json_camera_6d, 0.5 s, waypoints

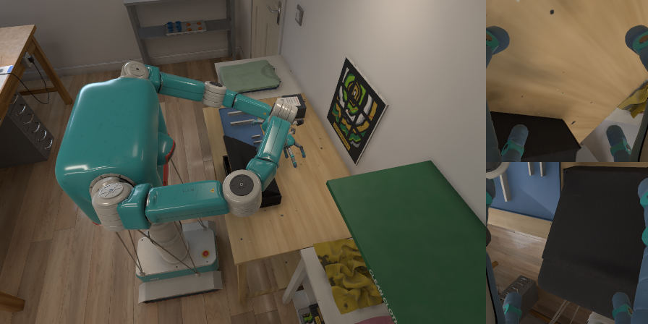R 99 -103 1038, -10 19 98, -57 79 -22, 126, tips 0 -73 123, 73 0 123, 0 73 123, -73 0 123. L 216 -8 1257, 32 88 35, 94 -34 2, 112, tips 0 63 123, 62 0 123, 0 -62 123, -63 0 123. Base. Camera 1058, 0 -62 -78
{"right": {"position": [0.099, -0.103, 1.038], "rotation": [0.816, 0.577, -0.029, -0.569, 0.794, -0.216], "gripper": 0.126, "thumb": [0.000, -0.073, 0.123], "index": [0.073, 0.000, 0.123], "middle": [0.000, 0.073, 0.123], "ring": [-0.073, 0.000, 0.123]}, "left": {"position": [0.216, -0.008, 1.257], "rotation": [-0.136, -0.324, 0.936, 0.939, -0.344, 0.017], "gripper": 0.112, "thumb": [0.000, 0.063, 0.123], "index": [0.062, 0.000, 0.123], "middle": [0.000, -0.062, 0.123], "ring": [-0.063, 0.000, 0.123]}, "base": [0.000, 0.000, 0.000]}

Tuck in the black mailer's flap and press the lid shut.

{"right": {"position": [0.095, -0.120, 1.044], "rotation": [0.839, 0.544, 0.013, -0.529, 0.822, -0.213], "gripper": 0.126, "thumb": [0.000, -0.073, 0.124], "index": [0.073, 0.000, 0.124], "middle": [0.000, 0.073, 0.123], "ring": [-0.073, 0.000, 0.123]}, "left": {"position": [0.216, -0.009, 1.258], "rotation": [-0.137, -0.326, 0.935, 0.938, -0.347, 0.017], "gripper": 0.112, "thumb": [0.000, 0.063, 0.123], "index": [0.062, 0.000, 0.124], "middle": [0.000, -0.063, 0.123], "ring": [-0.065, 0.000, 0.123]}, "base": [0.000, 0.000, 0.001]}
